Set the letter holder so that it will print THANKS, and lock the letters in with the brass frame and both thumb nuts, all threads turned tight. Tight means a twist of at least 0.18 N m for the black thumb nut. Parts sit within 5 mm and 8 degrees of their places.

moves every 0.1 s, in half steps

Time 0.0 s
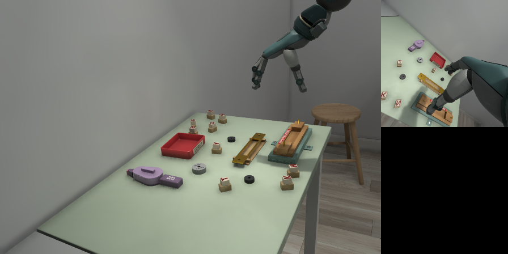C522 R553563453500600500416500553096t515488623i521606624m504606625e638455404

hold
Rt507504501i500503499m500501500
Rt537527501i501509496m500509499
Rt558557487i503525486m500522495
Rt551582467i505531479m500539482
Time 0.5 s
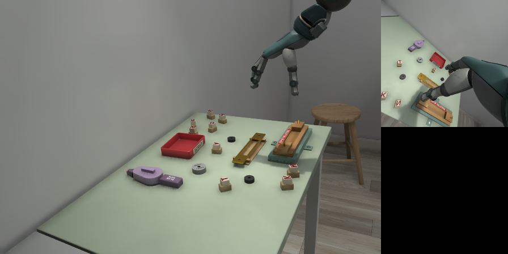C522 R553563453500600500415500553090t550510624i522614621m504616624e638455404

Rt512589453i505530475m500536479
Rt487564462
Rt479534480i501505494m500508493
Rt489510495i500497502m501500499
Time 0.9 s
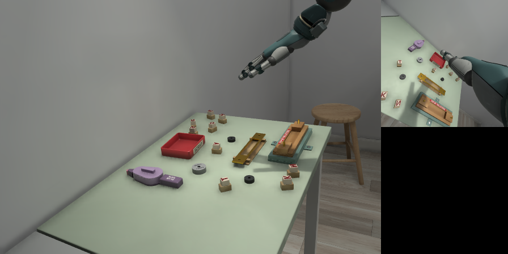C522 R553563453500600500416500553036t567595579i527641600m504651604e638455404

Rt495503499i498481511m501488509
Rt501498502i497459510m501464515
Rt501497503i497449501m500446509
Rt503496503i499461492m500451500
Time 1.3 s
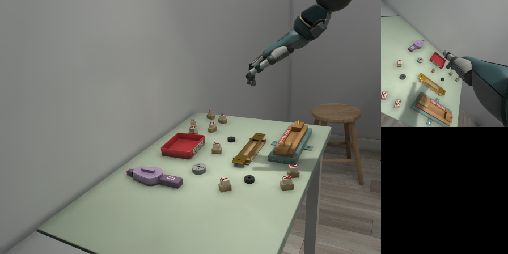C522 R553563453500600500415500553000t561599578i523600613m505616619e638455404

Rt504497501m500468492
hold
Rt502498501
hold
